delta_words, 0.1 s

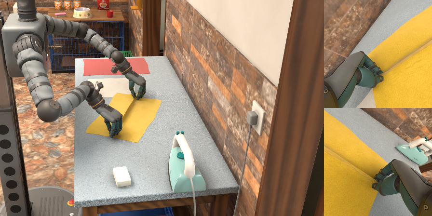R -173 887 1490, 0 100 -1, 97 -1 -22, 0, tips 16 37 125, 22 51 126, 7 49 126, -12 47 122, -27 49 109. L -92 888 1835, 1 100 -1, -97 1 22, 0, tips 15 -36 125, 20 -50 125, 5 -50 126, -13 -47 122, -28 -49 109. Camera 1684, 2 46 89, 100 -4 0

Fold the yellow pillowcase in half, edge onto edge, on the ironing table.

R up 4 tipaway 0t503533484i497483492m498489494r500500500l500500500 L left 1 up 4 away 1 tipaway 0t504468485i499518492m500508496r500500500l500500500
